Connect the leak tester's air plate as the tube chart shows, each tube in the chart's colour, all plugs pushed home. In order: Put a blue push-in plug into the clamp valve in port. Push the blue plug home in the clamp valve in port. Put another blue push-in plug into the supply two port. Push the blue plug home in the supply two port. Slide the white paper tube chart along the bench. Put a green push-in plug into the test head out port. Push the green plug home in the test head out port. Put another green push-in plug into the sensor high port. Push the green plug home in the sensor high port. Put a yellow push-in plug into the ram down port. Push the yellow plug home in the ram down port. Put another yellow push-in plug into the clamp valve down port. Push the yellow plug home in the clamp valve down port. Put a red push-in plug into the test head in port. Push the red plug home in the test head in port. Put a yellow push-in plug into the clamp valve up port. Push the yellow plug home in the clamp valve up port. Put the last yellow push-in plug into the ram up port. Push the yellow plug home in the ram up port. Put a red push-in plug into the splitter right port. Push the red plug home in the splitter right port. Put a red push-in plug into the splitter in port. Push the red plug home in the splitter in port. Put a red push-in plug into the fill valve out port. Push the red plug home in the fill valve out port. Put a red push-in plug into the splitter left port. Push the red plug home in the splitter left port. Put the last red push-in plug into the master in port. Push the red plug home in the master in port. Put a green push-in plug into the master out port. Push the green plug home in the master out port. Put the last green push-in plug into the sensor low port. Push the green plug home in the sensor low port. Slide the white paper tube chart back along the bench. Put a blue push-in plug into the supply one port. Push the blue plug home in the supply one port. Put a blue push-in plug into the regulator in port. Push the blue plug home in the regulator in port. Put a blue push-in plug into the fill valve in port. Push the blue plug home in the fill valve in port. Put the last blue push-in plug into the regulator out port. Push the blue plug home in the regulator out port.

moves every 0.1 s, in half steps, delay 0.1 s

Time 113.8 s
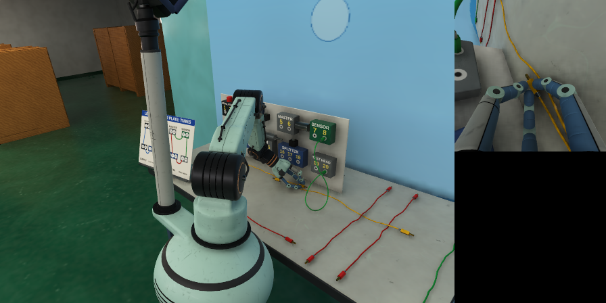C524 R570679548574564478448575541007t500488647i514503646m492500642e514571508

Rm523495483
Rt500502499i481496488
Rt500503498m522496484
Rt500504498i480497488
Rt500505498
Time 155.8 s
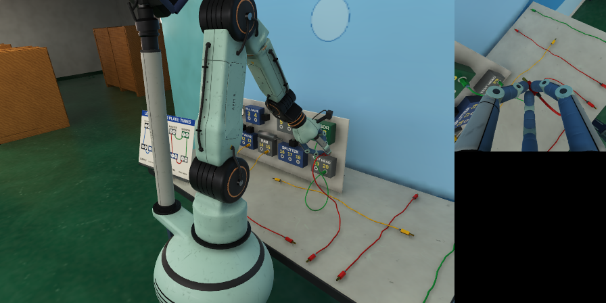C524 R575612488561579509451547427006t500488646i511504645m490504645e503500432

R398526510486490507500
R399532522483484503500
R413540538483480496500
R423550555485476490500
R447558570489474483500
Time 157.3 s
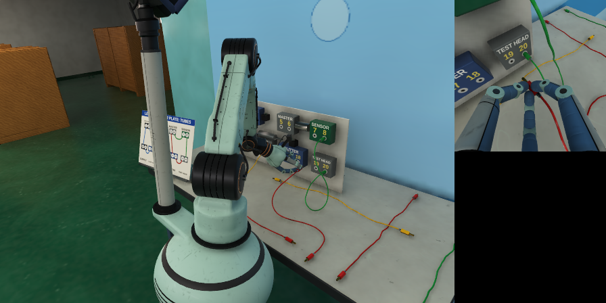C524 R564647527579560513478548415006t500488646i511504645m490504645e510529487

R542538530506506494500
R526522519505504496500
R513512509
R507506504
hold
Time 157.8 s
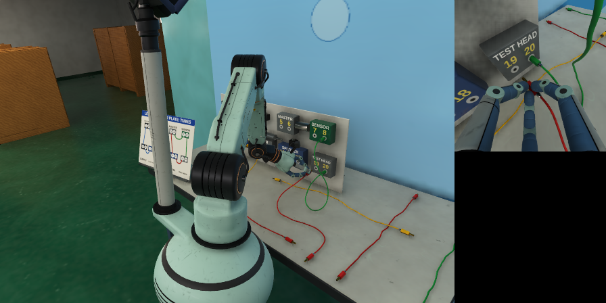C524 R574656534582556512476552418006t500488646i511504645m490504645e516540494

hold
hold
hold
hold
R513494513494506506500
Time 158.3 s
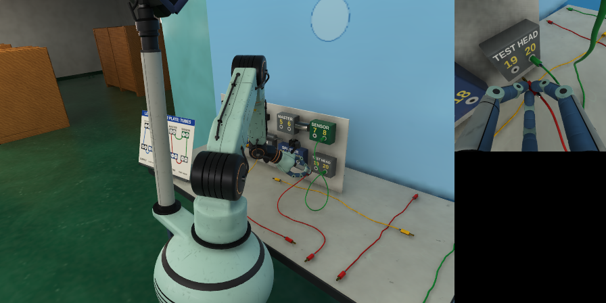C524 R574656534582556512476553418006t500488646i511504645m490504645e516541494

R524490525489508510500
R524492525492506509500
R518496519
R515498514
R512500510
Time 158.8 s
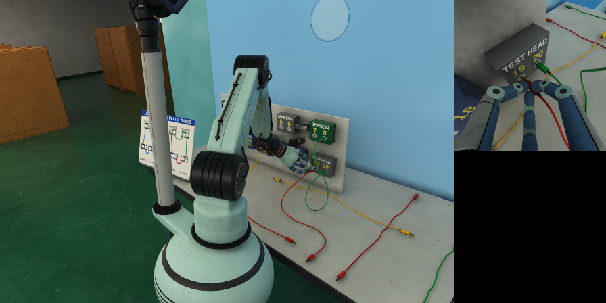C524 R578655539579561505470546417006t500488646i511504645m490504645e518541494

R511500509
R511500509
R509500508
hold
hold
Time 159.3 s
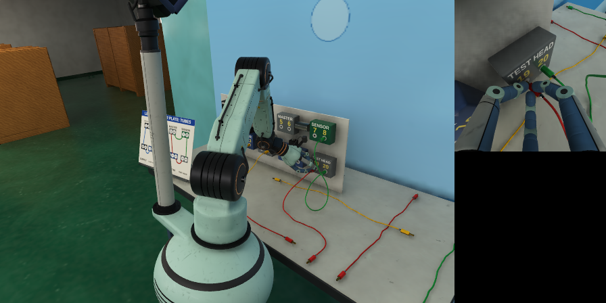C524 R581655540579561505469546417008t500488646i511506645m490506645e519542494

hold
Ri489494496m510493495
Ri485492493m514490493
Ri485492493
Ri486494493m515493493
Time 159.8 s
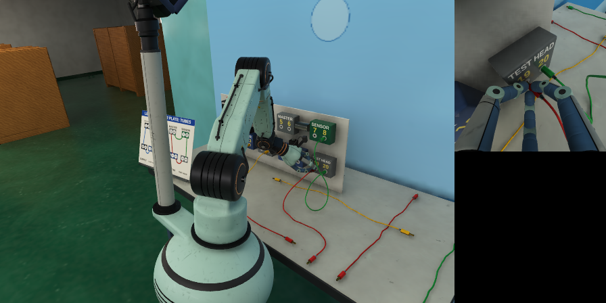C524 R581655541579561505469546417006t500488646i510504646m490505646e519542494

Ri487497494m515497493
hold
hold
hold
hold
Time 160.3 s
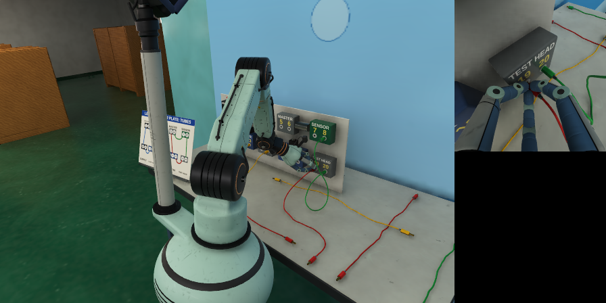C524 R581655541579561505469546417005t500488646i510502646m490502646e519542494

hold
Ri489498495m512497494
R499498502501498498500i496499498m505499498
R496498499504498498500t500499500i501500500m499500500
R493500496505496496500t500497500i503502500m497502500
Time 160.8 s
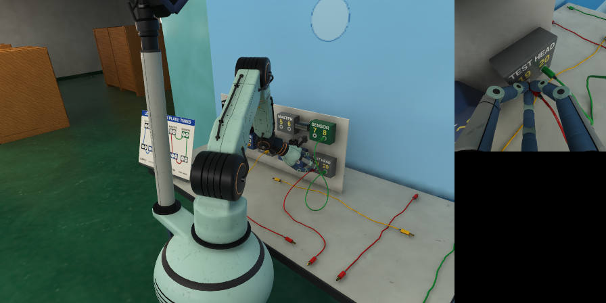C524 R581655541580560506470547417006t500488646i510503646m490502646e519542494

R490502489504494493500t500495500i504503500m496503500
R488504482507494493500t500495500i506505500m494506500
R490506482507496493500t500496500i504505500m496505500
R493508486506496494500
R497506493
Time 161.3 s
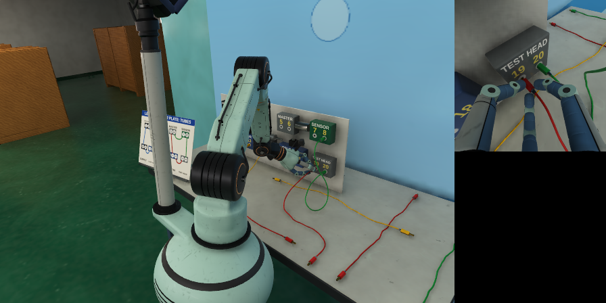C524 R578656538583555512477553419019t500482646i515507646m484507646e518542494

R499502497m500501500
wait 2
Ri491495500m509495500
Ri478488486m521488486
Ri478488486m521488486
Ri480490484m521489484
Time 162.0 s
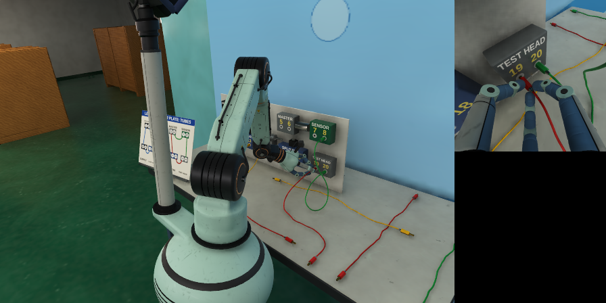C524 R578656537583554514478554419014t500482646i512506646m488506646e518542495

Ri478493484m522493484
Ri477494484m523494484
Ri477495484
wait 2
R504500505
R510502507
R517502511
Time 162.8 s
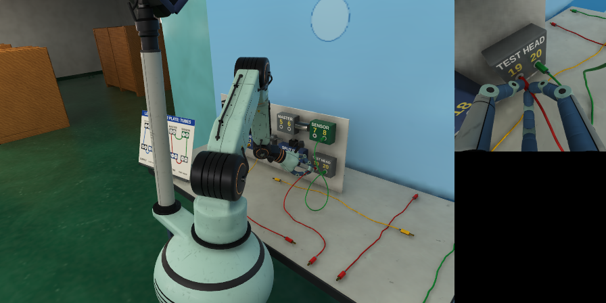C524 R578657537583554513478554419008t500481646i508501642m492502643e519542495

R522502517
R524502518
R521500519
R515498517
R512498515
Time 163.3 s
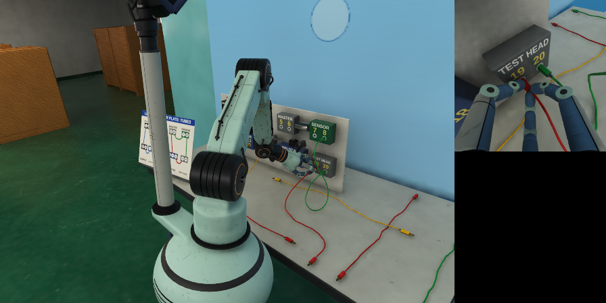C524 R580657538583555513477554419009t500482646i507505642m491505643e520543495

R502500504
R496502495
R496500495
R497500498
Rt500502499
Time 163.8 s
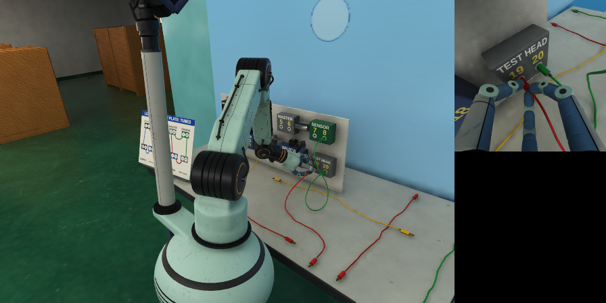C524 R580657538583554514478554419009t500480647i507502642m491502643e520543495

Rt500503499i477494485m523494485
Ri477495485
R496496499t500499500i513511505m488511505
R493496500t500499499i516513505m486512505
R487492498i517513505m485513505
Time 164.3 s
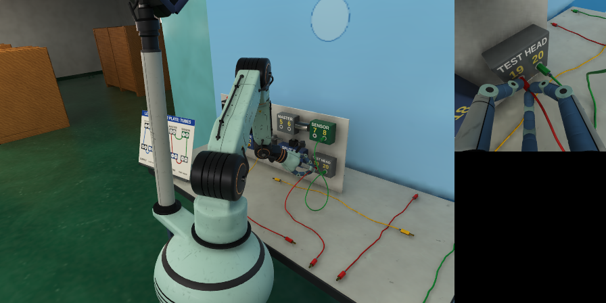C524 R579657538583554514478554419015t500479647i511506644m488506644e519543495

R481486497i507504502m493504502
R473478497498498503500i499499500m501499500
R469470504493492510500i496497499m503497499
R466462511491486518500
R466458519491482525500
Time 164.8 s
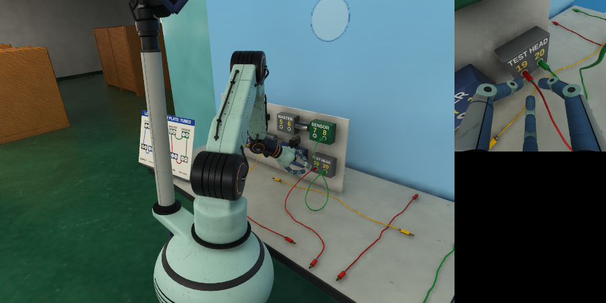C524 R574652538581557515478552417030t500478646i520512647m480512647e516537492

R467460524490478529500i499499500m501499500
R470468524490476529500t500500501
R473474523494474527500
R476480522495472526500
R478488519496470524500
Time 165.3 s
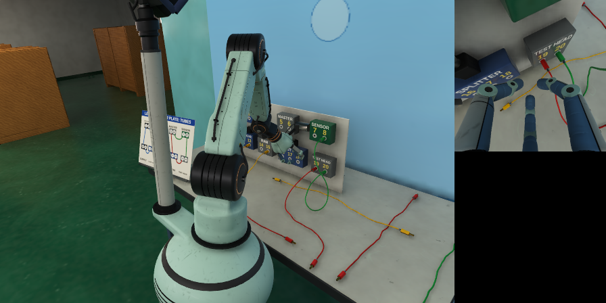C524 R564643544560576524485540410027t500478647i519511647m481511647e514524480

R480494516499468523500
R481498514503468521500
R482504512507468519500
R483510511510466518500
R483516508510466518500
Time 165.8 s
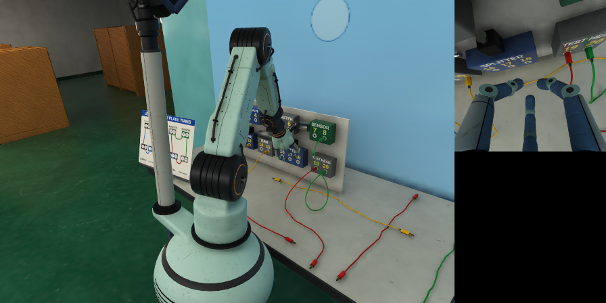C524 R557643549532586540506540409027t500478647i519511647m481511647e517520474

R484522506510466518500
R487528506512468518500
R487534506515468517500
R489540505519470515500
R491550503522472514500
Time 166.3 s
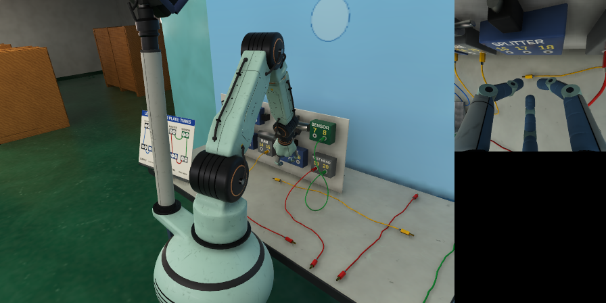C524 R552650551504583555526552419027t500478647i519511647m481511647e526524474

R492560502527474513500
R494562501528478509500
R496560502527484503500
R497552505523488501500
R498538506517492499500
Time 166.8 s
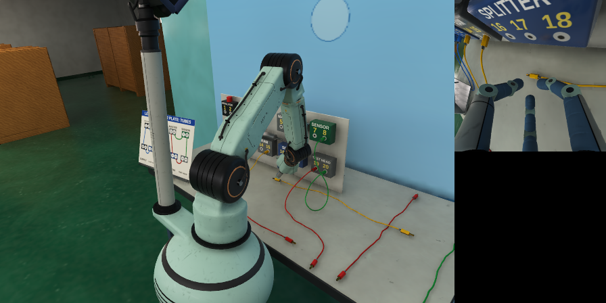C524 R550665552485568571536571439027t500478647i519511647m481511647e540539481

R499524504510496499500
hold
hold
hold
hold
R498516513500494500500
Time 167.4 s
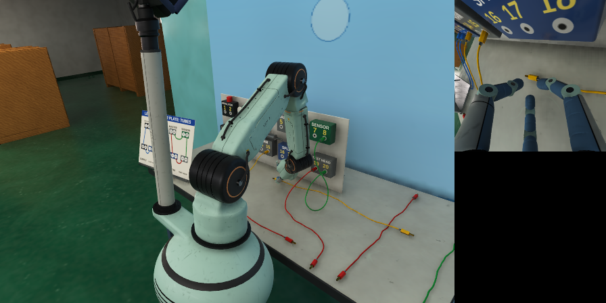C524 R550669553483564575538575445027t500478647i519511647m481511647e544546483

R496534528500490500500
R495542537500488500500
R495540537500488500500
R496532528500490500500
R497522519
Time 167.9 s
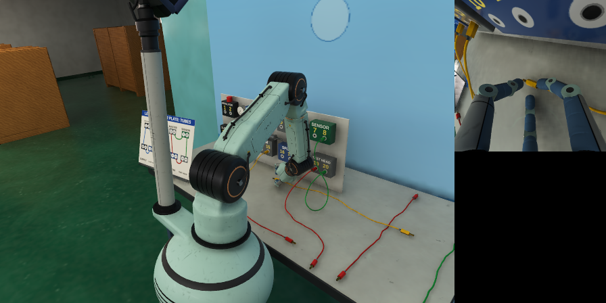C524 R549677560477564574542575448027t500478647i519511647m481511647e545556488

R498512511
Rm498504501
Rm497507502
hold
Rt500510500i492495500m501503502
Ri479488488
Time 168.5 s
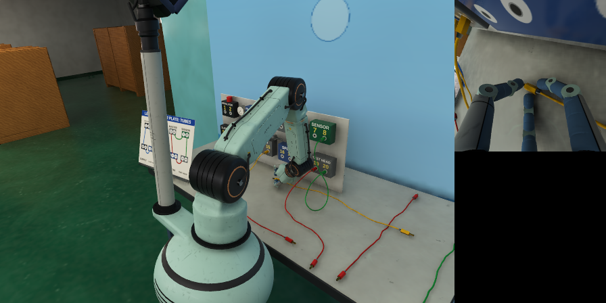C524 R548679563475564573543575449024t500478647i519511647m484506645e545559490

Ri478487487m516494495
Ri479488485m523491486
Ri480491483
Ri478494483m521495486
Rt500502499i477496484m520496488
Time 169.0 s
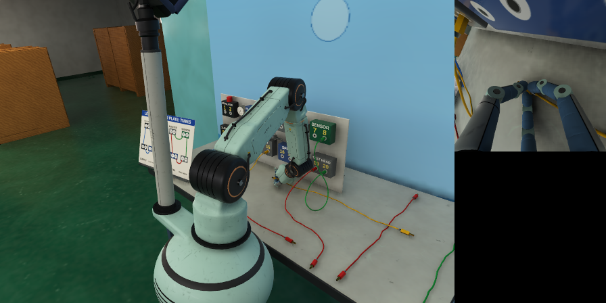C524 R548680563475564573543575449007t500487647i508498641m487501645e545559490

Rt500503498
Rt500504497i478497484
hold
hold
hold
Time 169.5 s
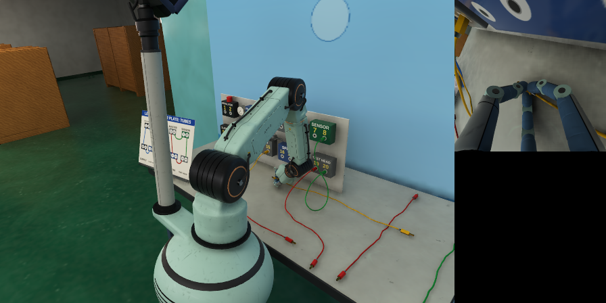C524 R548680563476564573543575449007t500488646i508499641m486501645e545559490

R500490500
R498480499
R493470493
R486466488
R491476492
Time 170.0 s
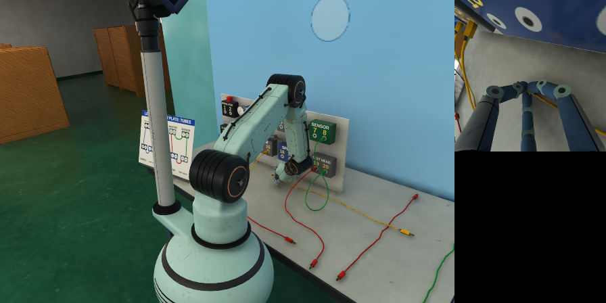C524 R548677563476564573543575449006t500488646i508499641m486501645e544556489

R497492498
R500500500
hold
R498500499500498500500
R494492498494496501500
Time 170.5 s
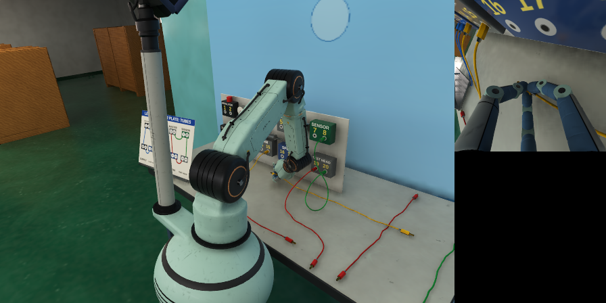C524 R546673561476564573543575449006t500488646i508499641m486501645e543552488

R488484497488496504500
R477478495481496504500
R469474492473496501500
R463470490468496498500
R462472492467498495500
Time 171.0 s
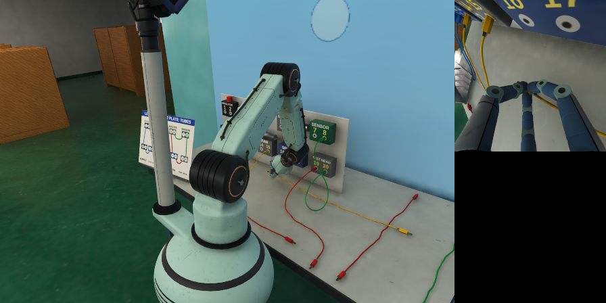C524 R542669560472573563543568441006t500488646i508499641m486501645e538545487

R463474495469502492500
R466476494473506487500
R464478493476510482500
R464478493483514479500
R464482493490518475500
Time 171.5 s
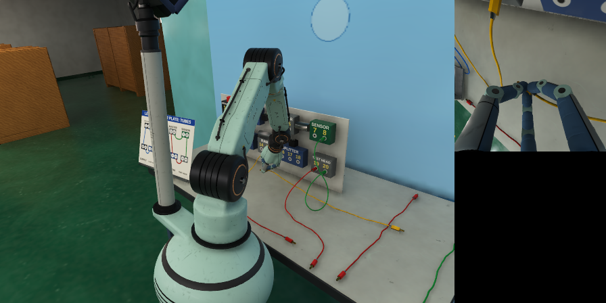C524 R532662557482589543547546424006t500488646i508499641m486501645e525534486

R464484493499520473500
R468490491504518472500
R475498491508518469500
R485508490514516471500
R495514489519512474500
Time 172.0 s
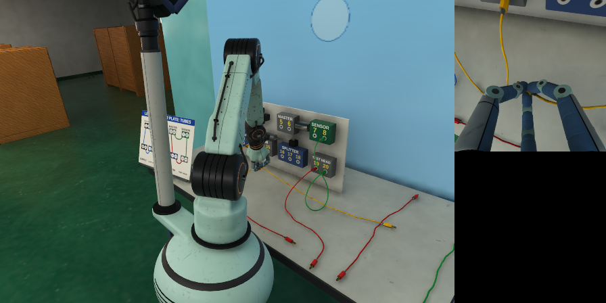C524 R525659555509590542543534417006t500488646i508499641m486501645e510527485

R504520491523510484500
R511522490525508495500
R516530487528506504500
R522534485530504513500
R524538482529504521500
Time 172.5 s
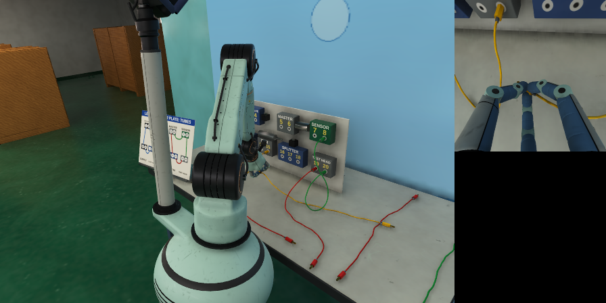C524 R526663553526578557541545420006t500488646i508499641m486501645e509532490

R524540482527504528500
R523540484524504533500
R519538486520502532500
R511536490512500522500
R503532495506500509500
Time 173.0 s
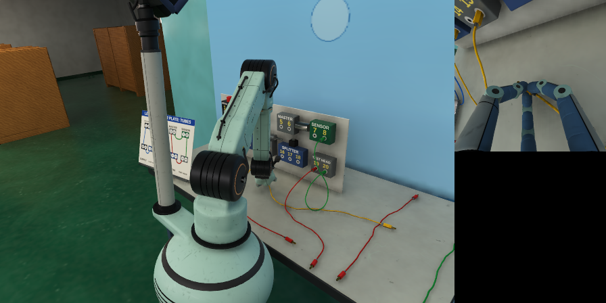C524 R532673550512566574524571433006t500488646i508499641m486501645e525546494

R498524499
R500516500
R500508500
hold
hold
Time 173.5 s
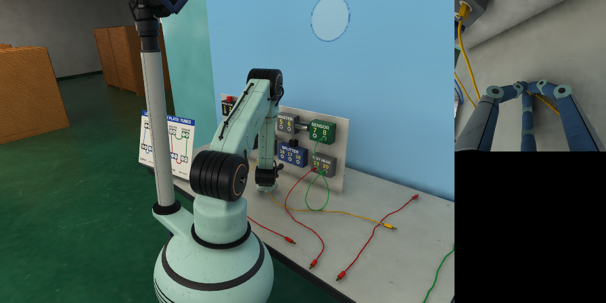C524 R532679549508563577519575436006t500488646i508499641m486501645e529552496

hold
hold
hold
hold
hold
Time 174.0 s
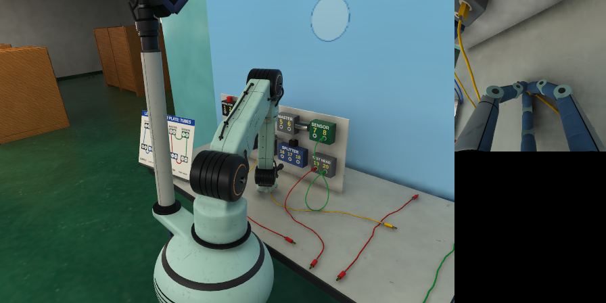C524 R532679549508564577519575436006t500488646i508499641m486501645e528552497

R499498497t500500501i489497493m511498495
R500494493t500499500i499500500m501500500
R500488486t500498500i502501500m498501500
R499484480t500496499i504503500m496502500
R498484482494500494500
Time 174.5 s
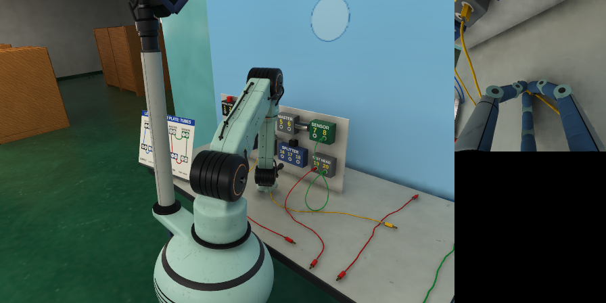C524 R532678547508564577519575436009t500487646i509499641m485502645e529551496

R499486487488498485500t500496500i503503502m499503501
R498488492484498477500t500497501i504506504m500504502
R500488493480496472500t500497501i504507504m500505501
R501488491478496471500i504506503m500504501
R501490491477496473500i503504502m500503500
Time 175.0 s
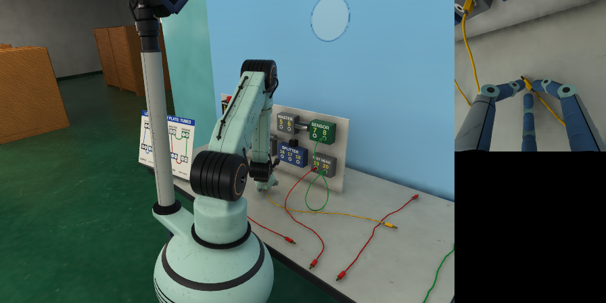C524 R532675544515569571529566430018t500482646i513504644m483506646e523543494

R502488494473496475500
R503488495470496476500
R503488495470494480500
R503490495469494485500
R506490494469494492500
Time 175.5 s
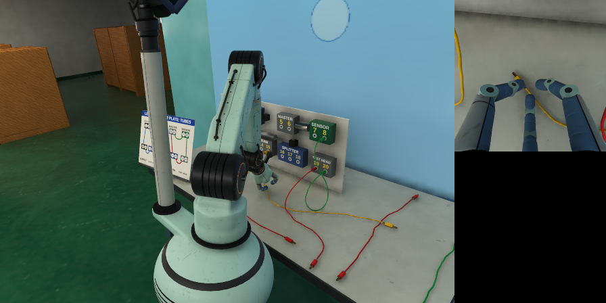C524 R533672541531579552546536419023t500480647i517509646m483509646e513536492

R506488494471494500500
R507488493475494512500
R511488495480492520500
R512488496486492529500
R512490493492494533500
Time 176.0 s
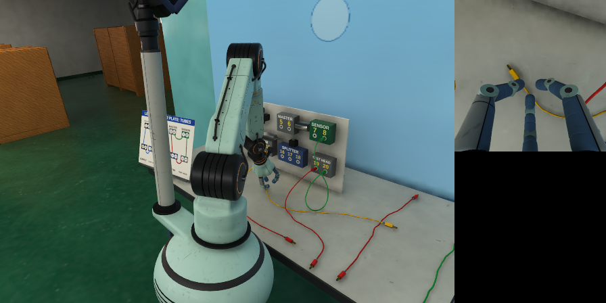C524 R535669539524591533551518416023t500480647i517509646m483509646e514530487

R513492492496494536500
R512492493500494536500
R511494495505494537500
R509496497510494535500
R508498496517496533500
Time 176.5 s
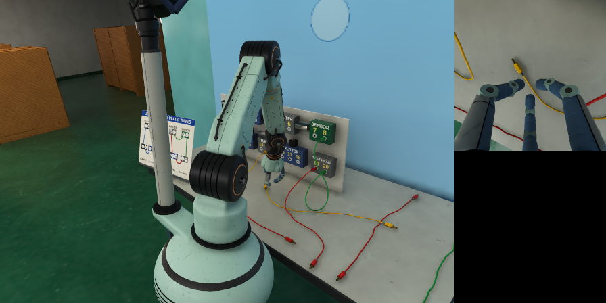C524 R537667537492594532548532418023t500480647i517509646m483509646e526530481

R507500497523498527500
R507502497528500523500
R506504499530504520500
R504504501529506514500
R502506501525508509500
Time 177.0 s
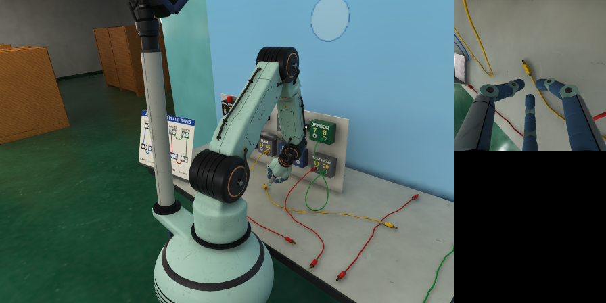C524 R538666537470581550537559428023t500480647i517509646m483509646e538535479

R499508502520506506500
R499508502512504503500
hold
R500502500503500499500
hold
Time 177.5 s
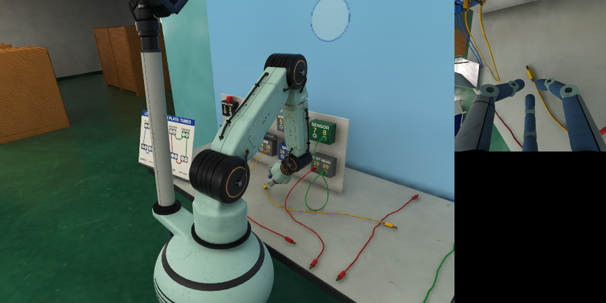C524 R538668538469571563531570436023t500480647i517509646m483509646e543540479

R500500500500500500500
R497500501500502500500
R491506506500512500500
R483516511500524500500
R479524517500532500500
